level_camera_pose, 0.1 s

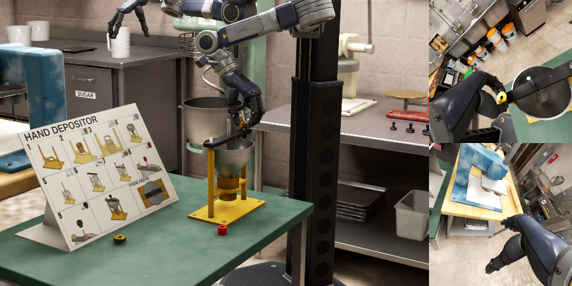R -283 222 2223, 0 100 0, -89 0 -45, 96, tips 15 -12 123, 21 106 124, 4 106 125, -13 107 122, -28 104 102. L 82 408 1736, 0 100 0, -89 0 46, 22, tips 15 -30 124, 24 -66 125, 6 -67 125, -10 -43 56, -22 -41 51. Base. Camera 1419, 0 26 97, 100 0 0
R429555806500600500411500455096t500500500i500500500m500500500r500500500l500500500 L520602684500600500411500546022t500500500i500500500m500500500r500500500l500500500 B500500500

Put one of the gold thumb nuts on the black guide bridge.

R429556806 L520602684500600500426500567006t502481494i498509498m499512496l501501501
